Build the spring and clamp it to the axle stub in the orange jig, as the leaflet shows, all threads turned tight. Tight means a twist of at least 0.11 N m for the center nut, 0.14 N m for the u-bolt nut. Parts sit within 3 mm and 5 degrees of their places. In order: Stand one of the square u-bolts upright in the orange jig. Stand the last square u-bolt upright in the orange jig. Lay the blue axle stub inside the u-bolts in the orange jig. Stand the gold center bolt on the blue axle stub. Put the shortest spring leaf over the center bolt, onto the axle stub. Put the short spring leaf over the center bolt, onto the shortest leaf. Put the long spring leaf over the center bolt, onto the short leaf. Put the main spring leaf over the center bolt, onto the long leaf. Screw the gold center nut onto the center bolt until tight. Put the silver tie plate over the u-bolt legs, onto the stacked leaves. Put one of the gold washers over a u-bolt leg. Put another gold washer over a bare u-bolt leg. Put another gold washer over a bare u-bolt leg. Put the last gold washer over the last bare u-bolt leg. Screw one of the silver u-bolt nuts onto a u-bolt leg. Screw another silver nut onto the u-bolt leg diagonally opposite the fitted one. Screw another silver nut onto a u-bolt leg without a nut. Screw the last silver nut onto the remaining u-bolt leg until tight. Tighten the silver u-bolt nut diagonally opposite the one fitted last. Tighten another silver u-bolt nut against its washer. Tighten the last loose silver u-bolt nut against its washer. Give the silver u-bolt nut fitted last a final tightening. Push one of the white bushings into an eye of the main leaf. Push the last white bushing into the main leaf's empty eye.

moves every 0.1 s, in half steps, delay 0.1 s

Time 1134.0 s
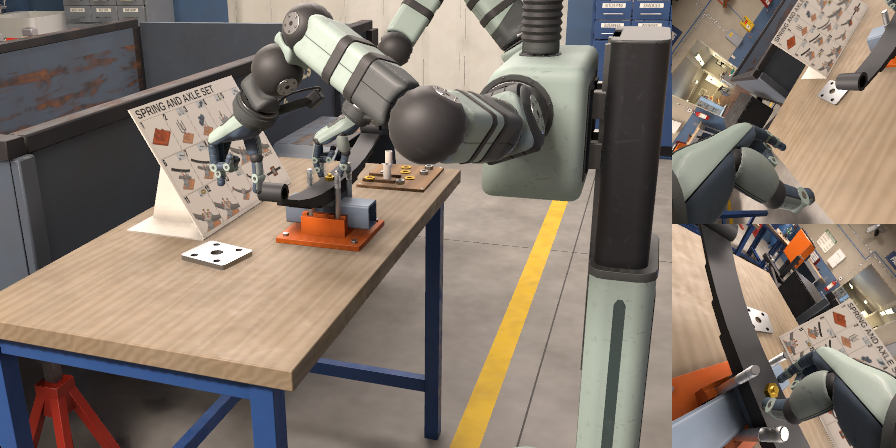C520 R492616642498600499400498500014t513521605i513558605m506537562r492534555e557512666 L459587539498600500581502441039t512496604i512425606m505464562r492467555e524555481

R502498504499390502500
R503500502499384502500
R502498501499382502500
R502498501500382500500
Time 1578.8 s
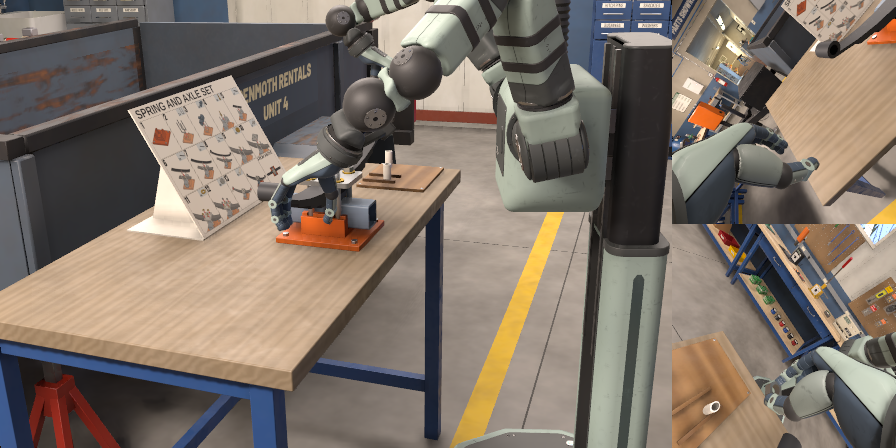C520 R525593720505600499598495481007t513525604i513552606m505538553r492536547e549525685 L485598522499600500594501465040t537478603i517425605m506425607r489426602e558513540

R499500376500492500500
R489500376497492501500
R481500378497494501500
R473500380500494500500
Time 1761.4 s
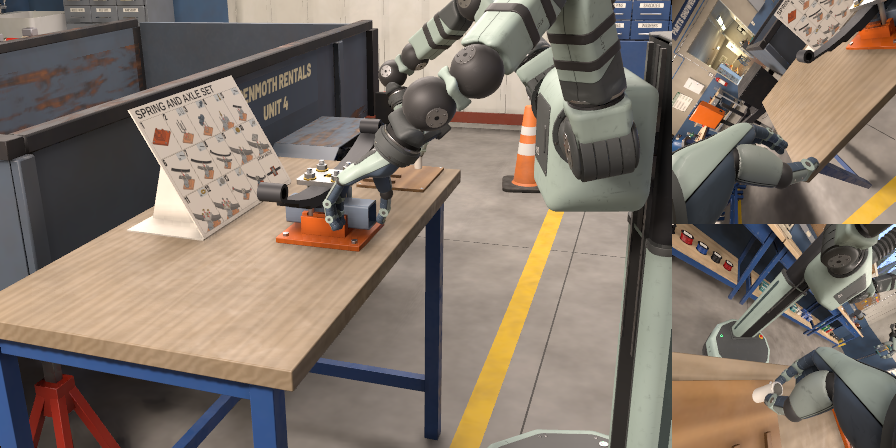C520 R547628724502600496541495409006t513526604i514552605m506538553r492536547e576539710 L508598520499600500594501466040t537478603i517425605m506425607r489426602e577513538

B434500500
B433500501
B434500501
B437500501
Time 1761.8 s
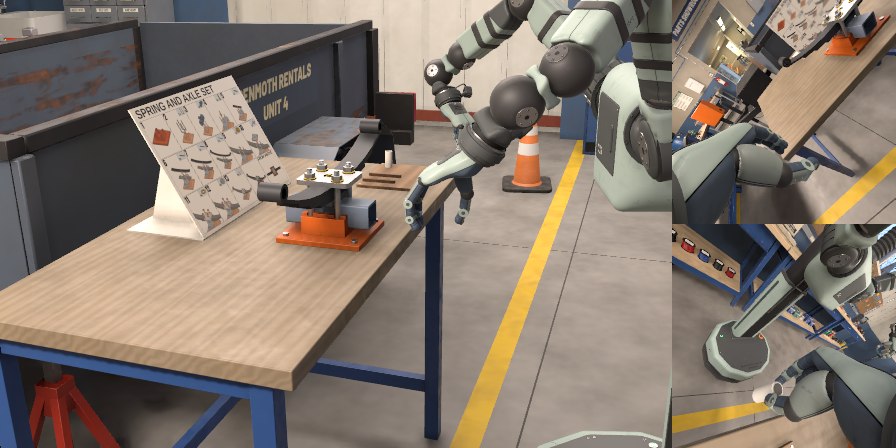C520 R575628721502600496541495409006t513526604i514552605m506538553r492536547e603539708 L536598517499600500594501466040t537478603i517425605m506425607r489426602e605513535

Rt502512496i501490497 B442500500
B449499500
B458499500
B468500501
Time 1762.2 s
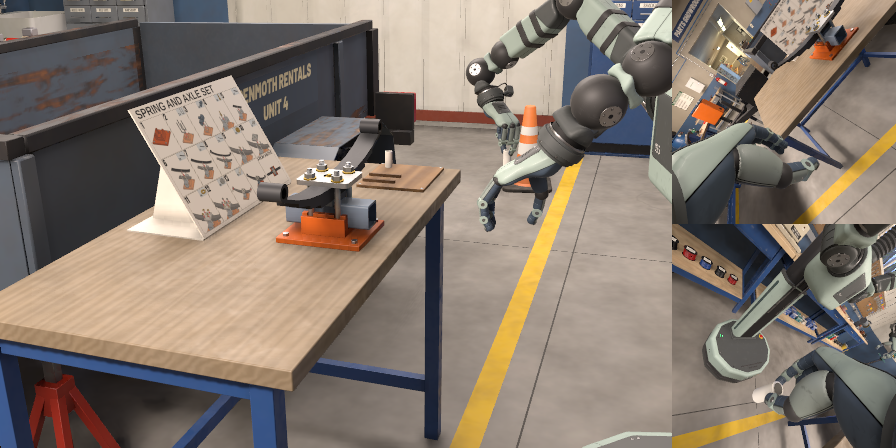C520 R599628719502600496541496409006t513527604i513552605m506538553r492536547e628540706 L560598515499600500594501466040t537478603i517425605m506425607r489426602e629513533

B479500501
B490500500
hold
hold
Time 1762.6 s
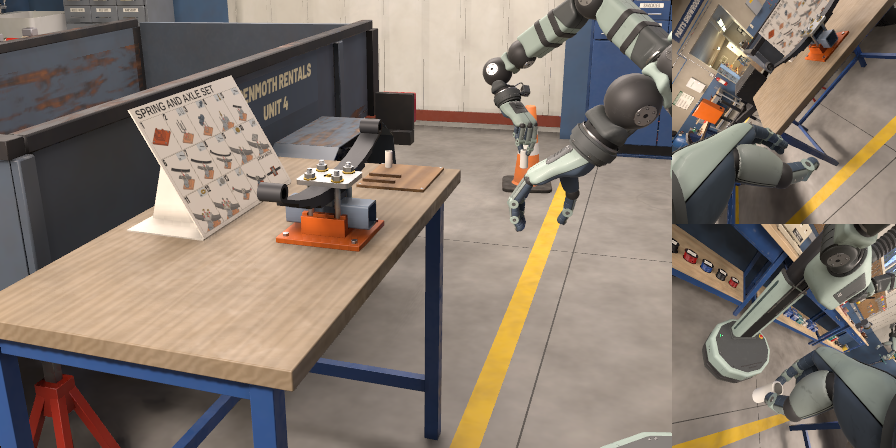C520 R607628718502600496541496409006t514527604i513553605m506538553r492536547e638540705 L568598514499600500594501466040t537478603i517425605m506425607r489426602e639513532

hold
hold
hold
hold
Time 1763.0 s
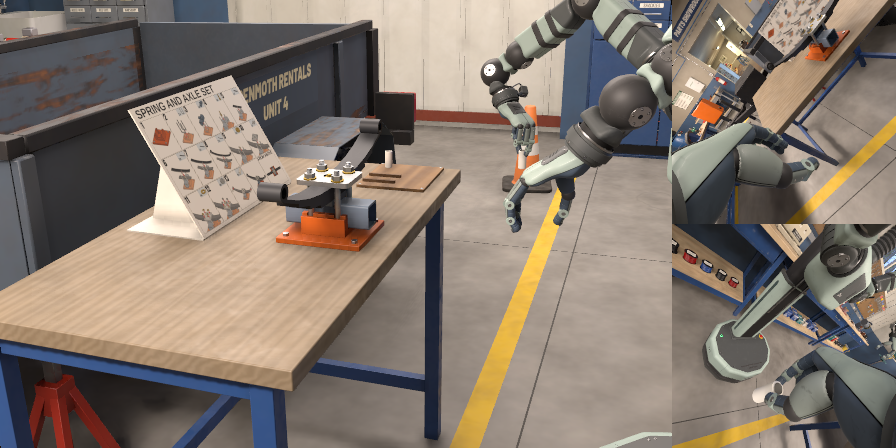C520 R606628718503600496541495409006t514527604i513553605m506538553r492536547e638539705 L567598514499600500594501466040t537478603i517425605m506425607r489426602e639513532

hold
hold
R492496495503500507500
R480490490509500515500
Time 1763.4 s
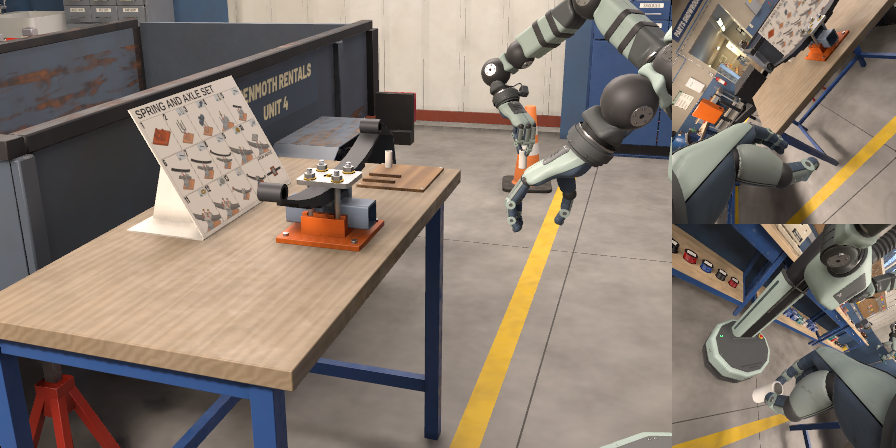C520 R606628718502600496541496409006t514527604i513553605m506538553r492536547e638539705 L567598515499600500594501466040t537478603i517425605m506425607r489426602e639513532

R466486483515500524500 L504498498
R456484476518498531500t501510497i502488496
R446480473521498537500
R441480474522500540500
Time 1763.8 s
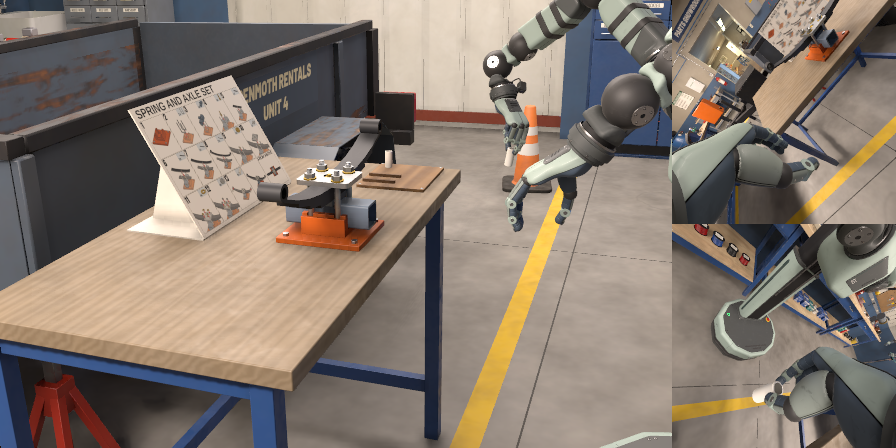C520 R598626715487599506541511410006t514527604i513553605m506538553r492536547e639534700 L567598514499600500594501466040t537478603i517425605m506425607r489426602e640513532

R439480473523500541500
R439482473523498541500
R439482473523498541500
R439482473523498541500
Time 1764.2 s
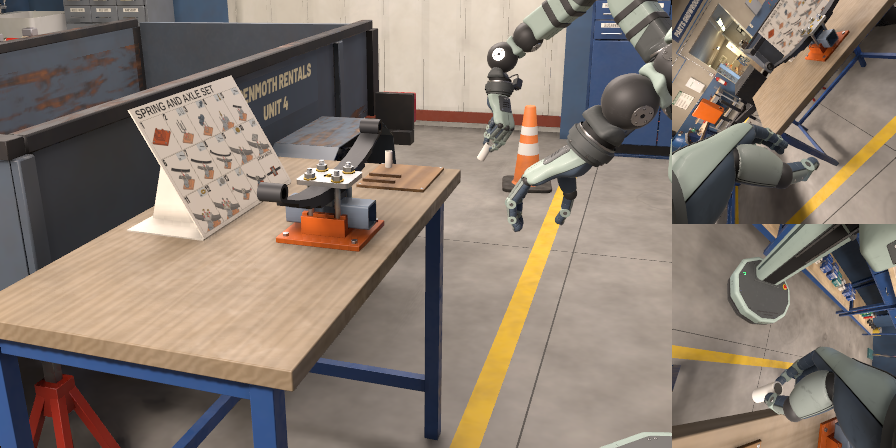C520 R583622710455586523534540415006t514526604i513552605m506538553r492536547e640526691 L567598514499600500594501466040t537478603i517425605m506425607r489426602e640513532

R438482474523500541500e501484472
R440484475522500540500
R440484475522498540500
R438484474522498543500
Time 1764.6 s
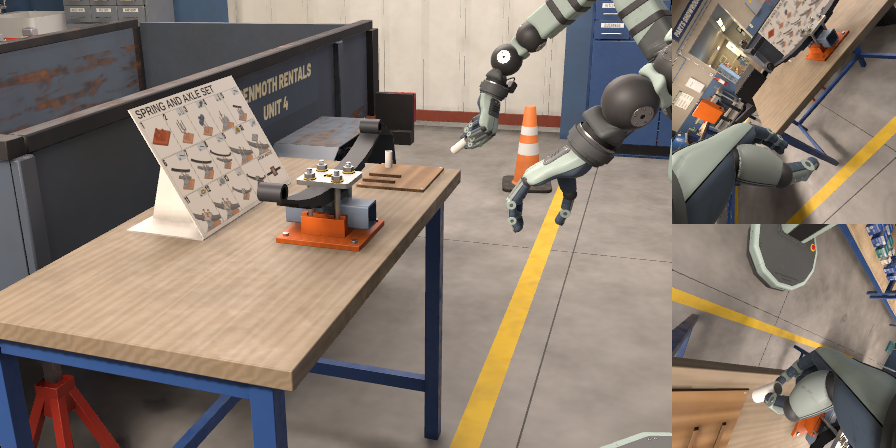C520 R570618705435568535521560423006t514526604i513552605m506538553r492536547e641522685 L567598514499600500594501466040t537478603i517425605m506425607r489426602e640513532

R437484476522498543500
R437486476522500543500
R437486476522500540500
R435484475522498540500
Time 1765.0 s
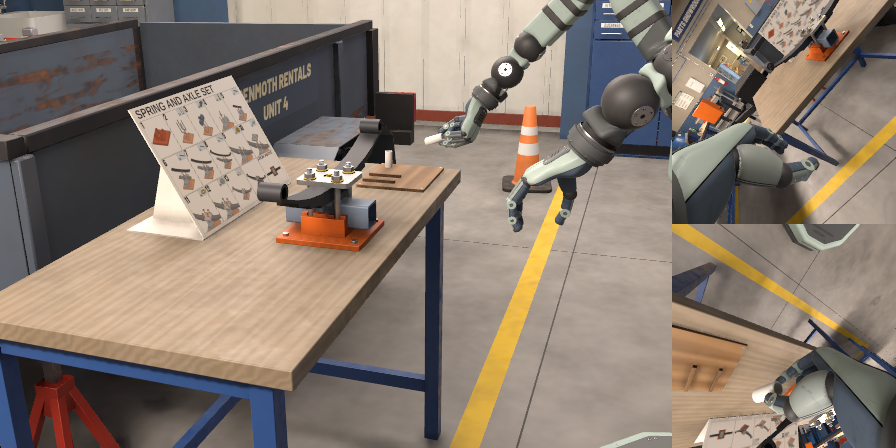C520 R554614700417535544498576436006t514526604i513552605m506538553r492536547e636522680 L567598514499600500594501466040t537478603i517425605m506425607r489426602e640513532

R436484478522498543500
R439486477521500542500t500511497
R448488481518500535500
R458490485515498529500
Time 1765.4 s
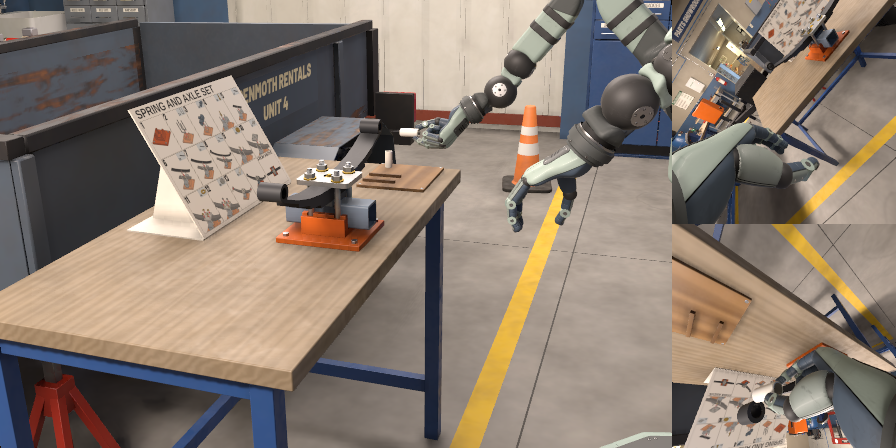C520 R540610695411502546475582448006t513526604i513552605m506538553r492536547e627527676 L567598514499600500594501466040t537478603i517425605m506425607r489426602e640513532

R470492490510498521500
R482494495506500513500
R492496497503500507500e483508482
R498498499502500504500e486506477
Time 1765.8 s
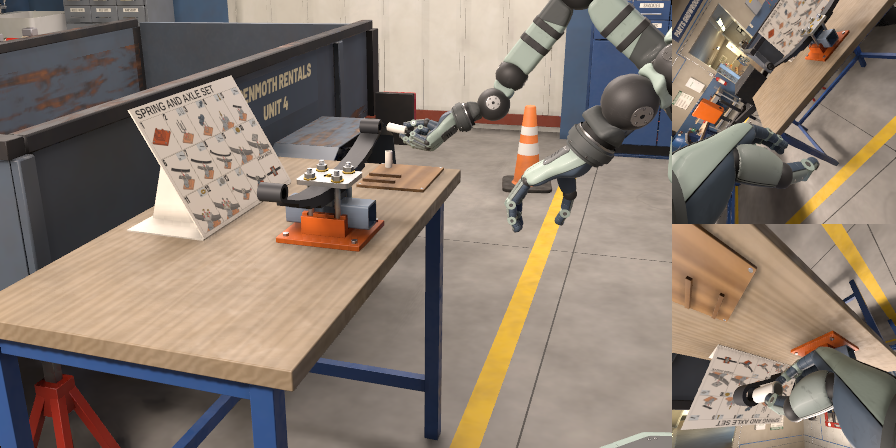C520 R534608693412487545465581453006t513526604i513552605m506538553r492536547e621531675 L567598514499600500594501466040t537478603i517425605m506425607r489426602e640513532

Re493504486
hold
R502498501
hold
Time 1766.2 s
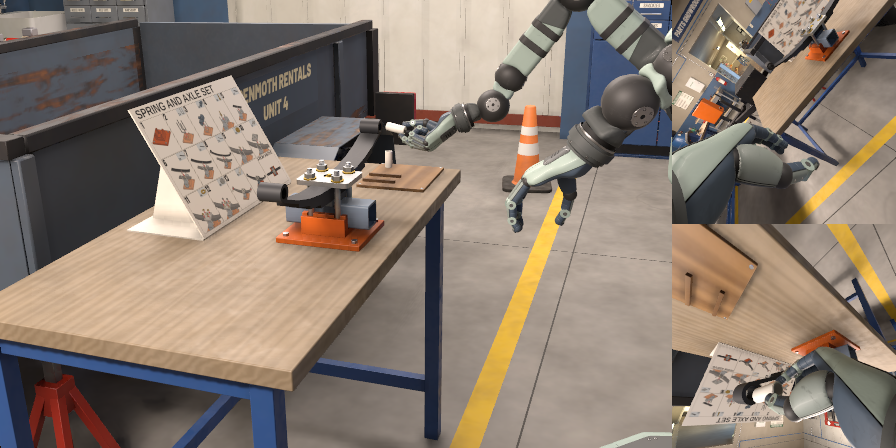C520 R534608693412486545464581454006t513526604i513552605m506538553r492536547e620532672 L567598514499600500594501466040t537478603i517425605m506425607r489426602e640513532

hold
hold
R496500502498500499500
R491500506498502499500
R489500510
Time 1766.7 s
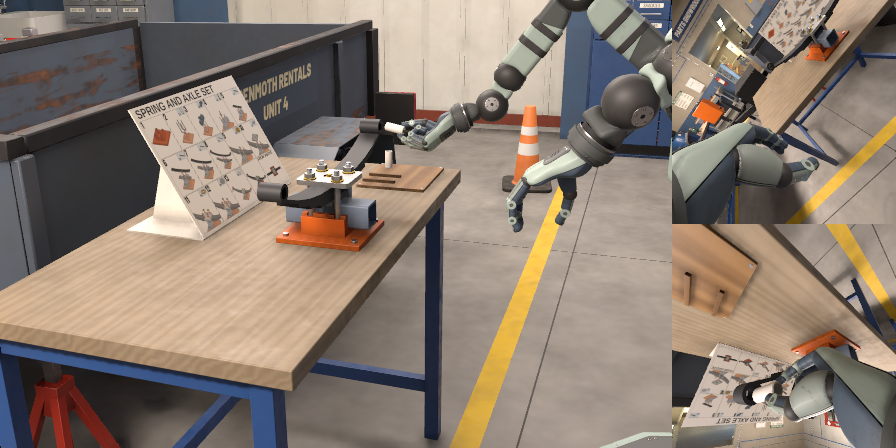C520 R533608693412487545464581453006t513526604i513552605m506538553r492536547e620532672 L567598514499600500594501466040t537478603i517425605m506425607r489426602e640513532

R488500507
R491500506
R492498505
R495498504
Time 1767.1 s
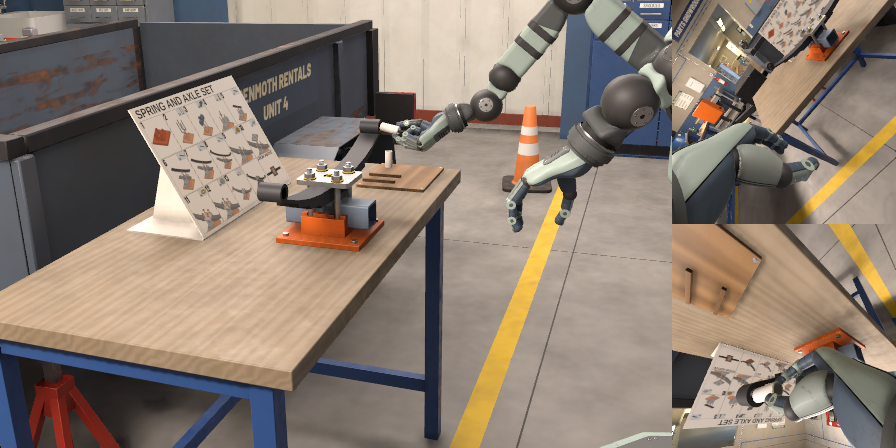C520 R530609695412487546464581454006t513526604i513552605m506538553r492536547e619533672 L567598514499600500594501466040t537478603i517425605m506425607r489426602e640513532

R496498502
R497500501
R498502499
hold
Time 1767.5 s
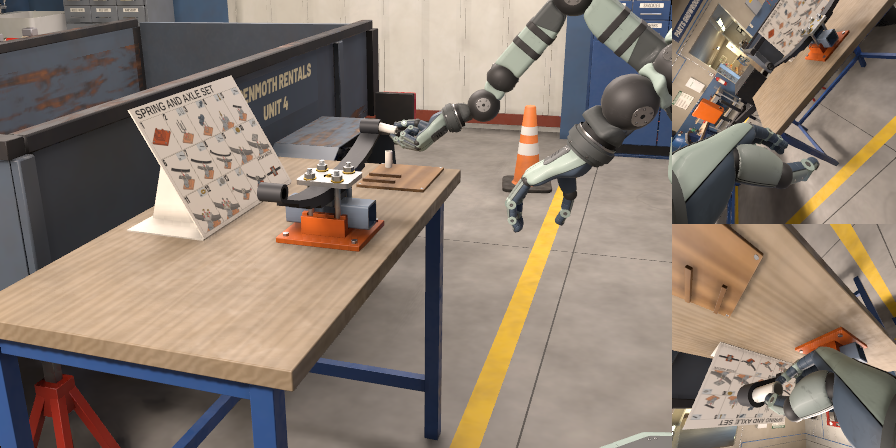C520 R529609695412487546464581454006t513526604i513552605m506538553r492536547e618534672 L567598514499600500594501466040t537478603i517425605m506425607r489426602e640513532

hold
hold
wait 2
R503498502
hold
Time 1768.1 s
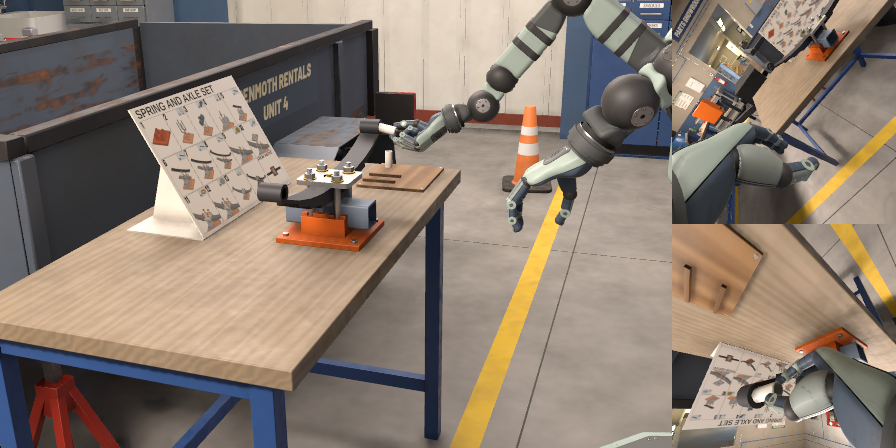C520 R529609695412487546464581454006t513526604i513552605m506538553r492536547e618534672 L567598514499600500594501466040t537478603i517425605m506425607r489426602e640513532

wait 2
R501500498
R501502498499500497500
R500500500497496493500
R502494504495492490500
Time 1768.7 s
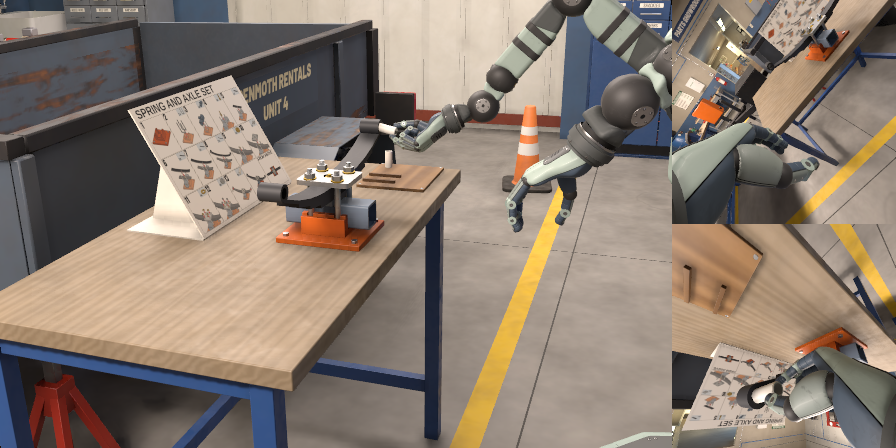C520 R529609695412488546464581453006t513526604i513552605m506538553r492536547e618534672 L567598514499600500594501466040t537478603i517425605m506425607r489426602e640513532

R503492507494488487500
R503490507494488484500
R500490507494490484500
R498490506494490487500
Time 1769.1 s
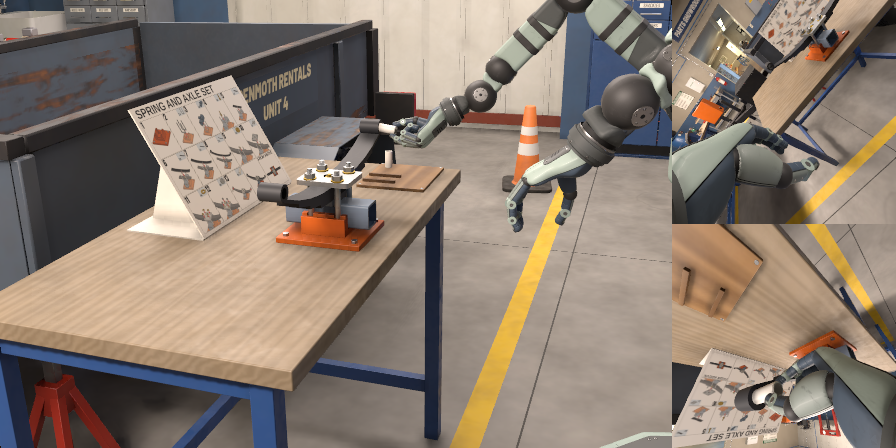C520 R529609695409496540474582449006t513526604i513552605m506538553r492536547e620532674 L567598514499600500594501466040t537478603i517425605m506425607r489426602e640513532

R500494504
R500496504
hold
R500498500500500500500
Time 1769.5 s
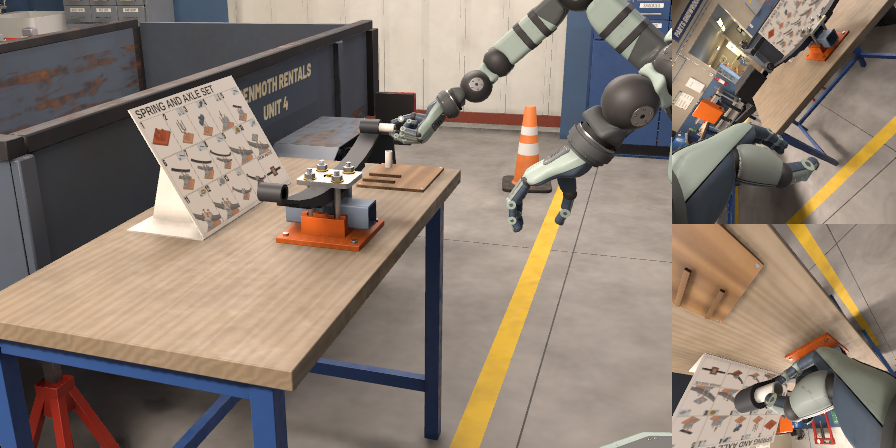C520 R528608696407504536483582445006t513526604i513552605m506538553r492536547e621532675 L567598514499600500594501466040t537478603i517425605m506425607r489426602e640513532

hold
hold
hold
R491500506
